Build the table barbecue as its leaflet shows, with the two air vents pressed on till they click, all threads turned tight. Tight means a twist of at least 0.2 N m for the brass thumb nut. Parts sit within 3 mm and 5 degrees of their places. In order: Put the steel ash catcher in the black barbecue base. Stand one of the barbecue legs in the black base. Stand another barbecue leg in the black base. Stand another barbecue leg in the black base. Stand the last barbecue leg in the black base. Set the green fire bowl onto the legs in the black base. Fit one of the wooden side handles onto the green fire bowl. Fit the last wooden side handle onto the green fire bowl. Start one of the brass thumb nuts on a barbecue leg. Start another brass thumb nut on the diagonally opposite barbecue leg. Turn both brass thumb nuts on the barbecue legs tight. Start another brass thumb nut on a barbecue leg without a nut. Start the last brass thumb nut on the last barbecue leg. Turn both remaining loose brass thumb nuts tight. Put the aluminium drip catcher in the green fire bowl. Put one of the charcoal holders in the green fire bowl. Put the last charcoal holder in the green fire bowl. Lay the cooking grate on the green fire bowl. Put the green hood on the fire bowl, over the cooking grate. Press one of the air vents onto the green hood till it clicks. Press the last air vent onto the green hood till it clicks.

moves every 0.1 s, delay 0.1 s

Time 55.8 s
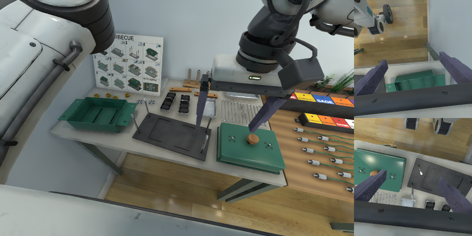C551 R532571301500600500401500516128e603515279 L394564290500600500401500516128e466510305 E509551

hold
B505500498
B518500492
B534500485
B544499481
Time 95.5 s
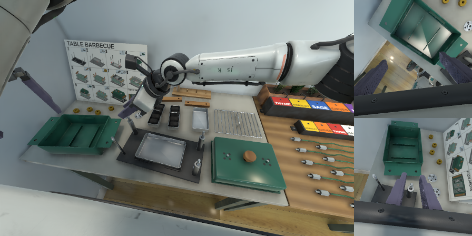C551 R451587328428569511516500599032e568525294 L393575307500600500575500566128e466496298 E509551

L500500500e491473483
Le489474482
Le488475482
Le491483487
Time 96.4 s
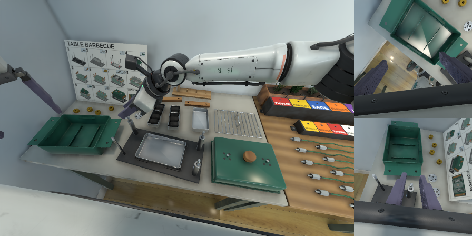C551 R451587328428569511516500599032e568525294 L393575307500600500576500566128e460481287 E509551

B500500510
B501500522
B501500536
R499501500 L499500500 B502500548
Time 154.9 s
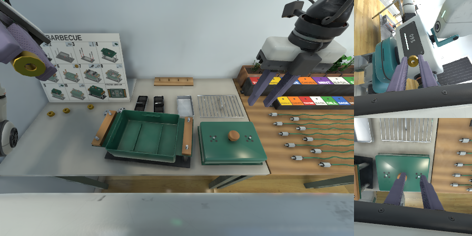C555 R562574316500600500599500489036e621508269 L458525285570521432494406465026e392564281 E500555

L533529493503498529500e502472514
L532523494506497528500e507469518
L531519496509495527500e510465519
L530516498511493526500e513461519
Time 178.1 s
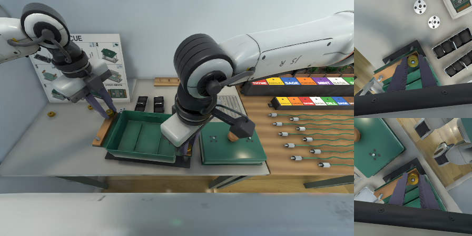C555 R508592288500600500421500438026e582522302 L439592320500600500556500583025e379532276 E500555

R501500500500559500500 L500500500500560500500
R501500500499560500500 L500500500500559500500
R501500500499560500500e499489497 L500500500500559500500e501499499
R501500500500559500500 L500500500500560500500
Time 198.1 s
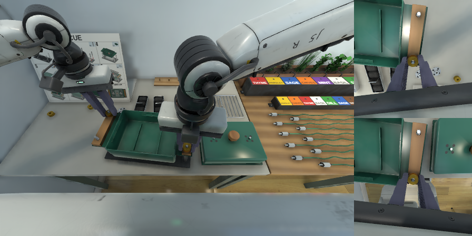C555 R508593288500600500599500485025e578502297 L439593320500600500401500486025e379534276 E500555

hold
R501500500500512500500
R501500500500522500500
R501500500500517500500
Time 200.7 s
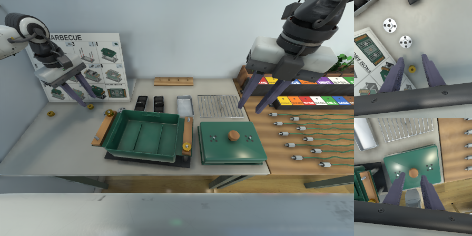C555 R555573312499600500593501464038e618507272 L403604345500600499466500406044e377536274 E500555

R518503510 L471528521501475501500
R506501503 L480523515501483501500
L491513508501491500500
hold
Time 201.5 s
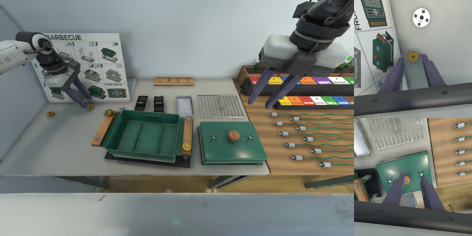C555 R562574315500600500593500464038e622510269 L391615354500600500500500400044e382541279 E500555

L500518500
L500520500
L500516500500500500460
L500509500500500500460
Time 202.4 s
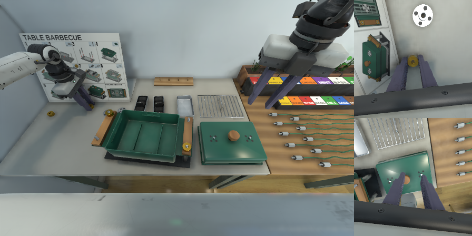C555 R562574315500600500593500464038e622510269 L391624354500600500500500400026e383545280 E500555

L514471495500506500500
L528464490500512500500
L542466485500518500500
L550470483500522500500
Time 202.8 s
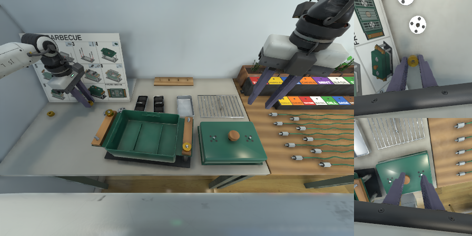C555 R562574315500600500593500464038e622510269 L398614351500600500490500401026e381541278 E500555

L553474482499524500500
L555477481499525500500e507490509
L556479480499524499500e510490512
L556481480499524499500e513492515
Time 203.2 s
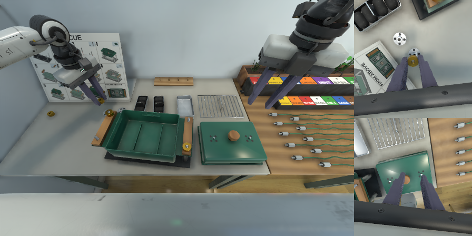C555 R562574315500600500593500464038e622510269 L420602343499600501456500410026e381537279 E500555

L556482480499525499500
L556483481499525500500
L557484481500525500500
L557485480500525500500
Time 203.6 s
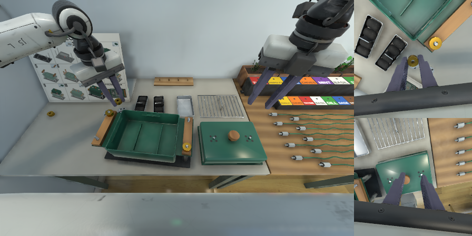C555 R562574315500600500593500464038e622510270 L445594335499600500426500433026e388533286 E500555

L557485480499525499500
L557487480499525499500
L557488481500525499500
L558489480500525500500e543491519
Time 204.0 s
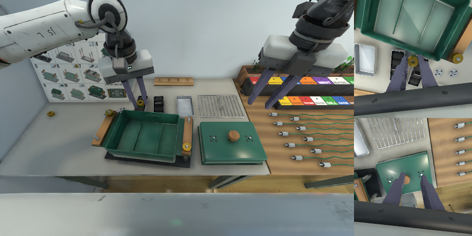C555 R562574315500600500593500464038e621510269 L470588326499600500406500466026e402531296 E500555

L558490480500525500500e547491517
L558493480500526499500e547492513
Re499497499 L555497481500525499500
L545503485500520499500
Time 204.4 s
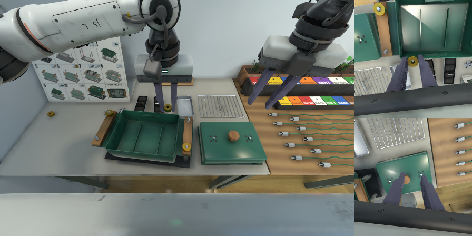C555 R562574315500600500593500464038e621510270 L496584317499600500400499504026e423527303 E500555

L532508489500514499500
L516507494500507499500
hold
hold
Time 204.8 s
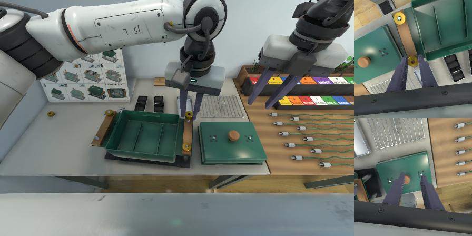C555 R562574315500600500593500464038e621509269 L510586312500600500404500526026e436527305 E500555

hold
L500504501
L500508501
L500510501
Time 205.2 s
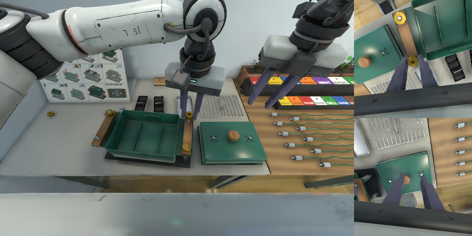C555 R562574315500600500593500464038e621509269 L510586312500600500404500526026e436528305 E500555

L500510501
hold
L499502500
hold
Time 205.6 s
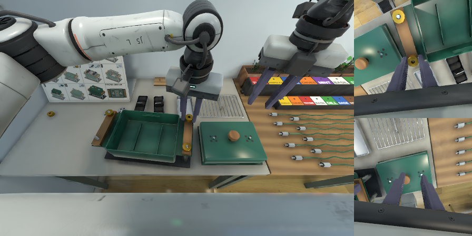C555 R562574315500600500593500464038e621509269 L510590313500600500403500526026e435530305 E500555

hold
L500503500
L500506500500502500500
L500505500500513500500
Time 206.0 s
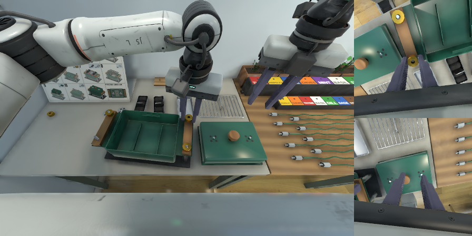C555 R562574315500600500593500464038e621509269 L510591313500600500403500526026e435530305 E500555

L500502500500524500500
L500501500500529500500
L500501500500527500510
L500501500500517500500
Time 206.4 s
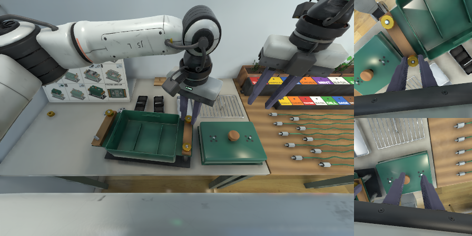C555 R562574315500600500593500464038e621509269 L510592313500600500416500554026e435531305 E500555

hold
hold
hold
hold
L499485501
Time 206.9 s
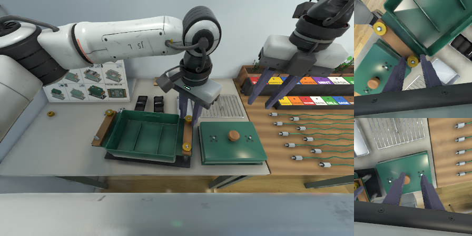C555 R562574315500600500593500464038e621509269 L510592312500600500425500566036e435531305 E500555

L494471501500497500500
R500500500 L476469504500488500500
L457475508500479500508
L444486511500473500500
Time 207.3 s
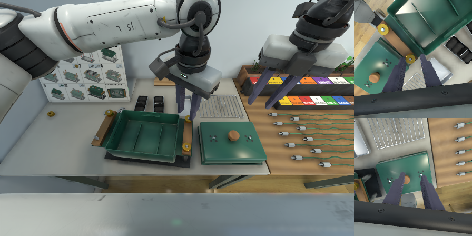C555 R562574315500600500593500464038e621509269 L505583313500600500420500559036e431527305 E500555

L440496511499470500500
L439502511499469500500
L439506511500470501500
L440508511500470501500
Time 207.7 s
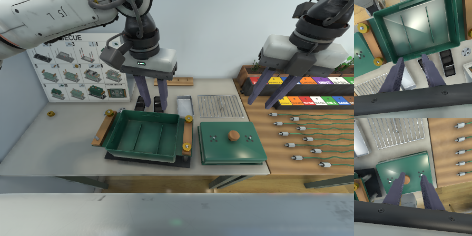C555 R562574316500600500593500464038e621509269 L480579318501600500402501519044e408526298 E500555

L440509511499470501500
L440511511499470501500
L440512511500470501500
L440513511500471501500
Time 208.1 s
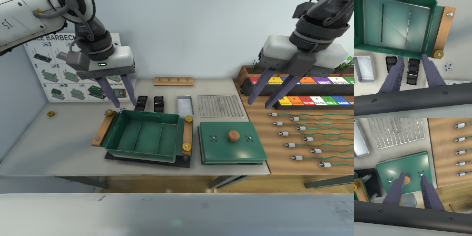C555 R562574315500600500593500464038e621509269 L454583323501600500403500474044e389530286 E500555

L440513511500471500500e473502469
L440514511500471500500
L441513511500471501500
L441515511500471501500
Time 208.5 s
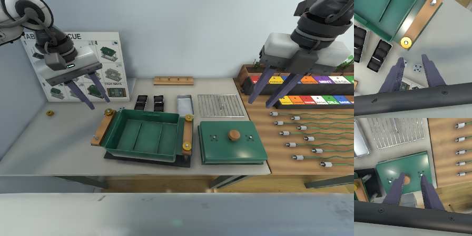C555 R562573315500600500593500464038e621509269 L427588328501600500425501434044e376531273 E500555

L441516511500471501500
L441516511500471501500
L441517511501471501500
L441517511501471501500
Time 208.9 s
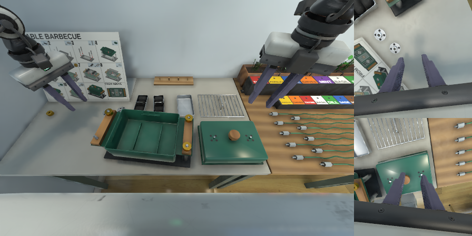C555 R562573316500600500593500464038e621509269 L401595332501600499461500408044e371534264 E500555

L442517511500471500500e499501498
L442518512500471501500
L442519512501471501500
L443521511501472501500
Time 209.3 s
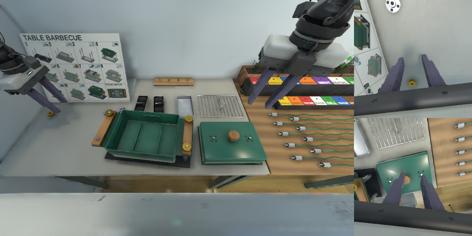C555 R562574316500600500593500464038e621509269 L375604337501600499504499400044e370537263 E500555

L446520511501473501500
L456518510501478501500
L468516508501484501500
L483509505500492501500
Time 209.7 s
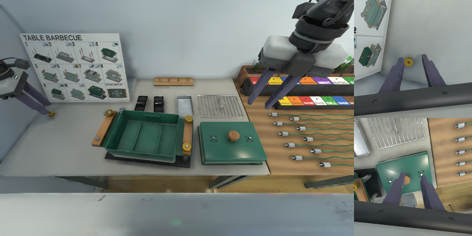C555 R562574315500600500593500464038e621509269 L352613341501600500543499410044e375540270 E500555

L495503503
L501500503501500501500
hold
L500500500
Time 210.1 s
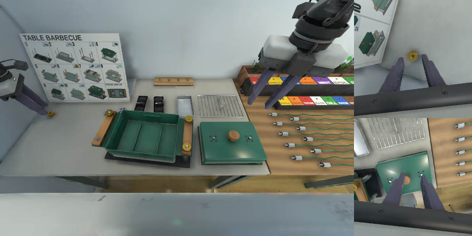C555 R562574316500600500593500464038e621509269 L348615342500600500550500413044e377541274 E500555

hold
L500502500
L501510500
L502519500
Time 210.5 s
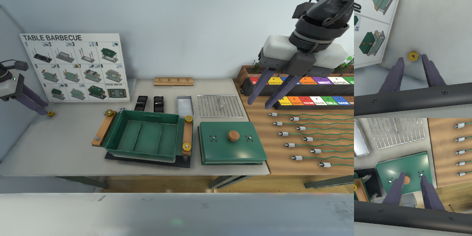C555 R562574316500600500593500464038e621509269 L347615342500600500550500413044e377541273 E500555

L501520500
L500516500500500500460
L500509501500500500460
L500504501500500500460
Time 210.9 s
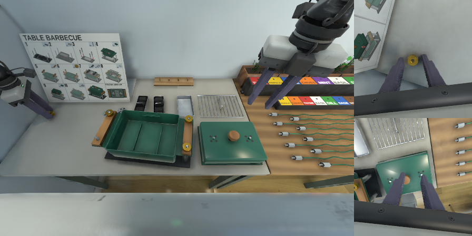C555 R562574315500600500593500464038e621509269 L348623342500600500550500413044e378544274 E500555

L500501500500500500460
hold
hold
L508489496500494500500
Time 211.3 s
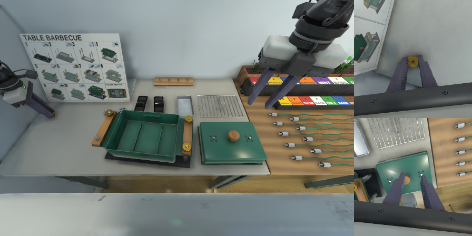C555 R562574316500600500593500464038e621509269 L348624342500600500550500413025e379545275 E500555

L518478491500486500500
L529474484500478500500
L538476479500471499500
L545477476500466499500
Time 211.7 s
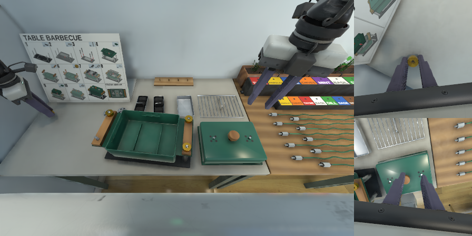C555 R562574316500600500593500464038e621509269 L357615337499600500570501428025e372541265 E500555

L549477474499463499500
L551477473499461499500
L552477473500461498500
L552478473500461498500
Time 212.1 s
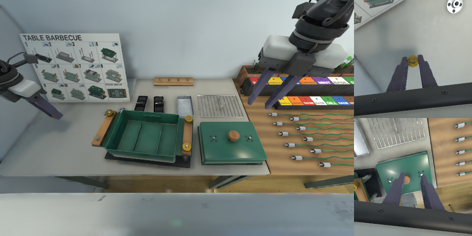C555 R562574315500600500593500464038e621509269 L378606326499600501597501477025e366538253 E500555

L552479473499461499500
L553479473499460499500
Re500501500 L553479473499460499500e500493502
L552480473499460499500
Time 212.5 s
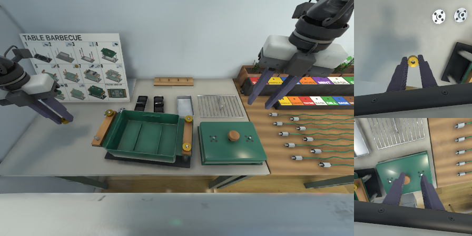C555 R562574315500600500593500464038e621509269 L401596314499600501594501535025e365536248 E500555

L552480473499460499500
L553482473499460499500
L553483473499461499500
L546487476499466499500
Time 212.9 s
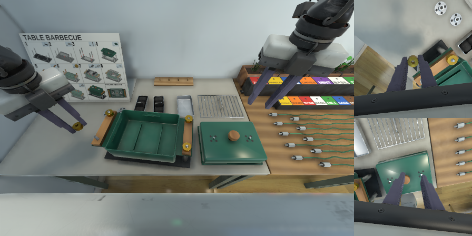C555 R562574316500600500593500464038e621509269 L423588302499600501557500582025e366533253 E500555

L536493481499473499500
L523497489499483499500
L510499496500493499500
hold
